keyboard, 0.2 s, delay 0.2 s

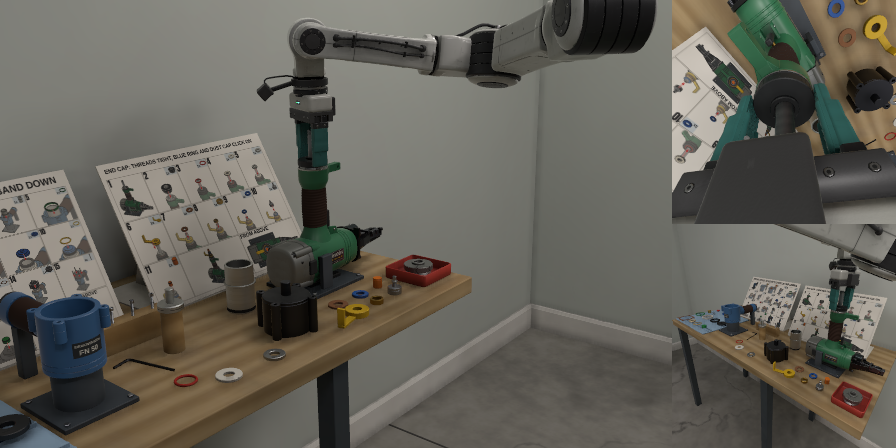R -54 298 1494, 0 100 0, 45 0 -89, 56. Camera 555, -1 28 96, 100 3 0

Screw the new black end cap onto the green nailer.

> z11
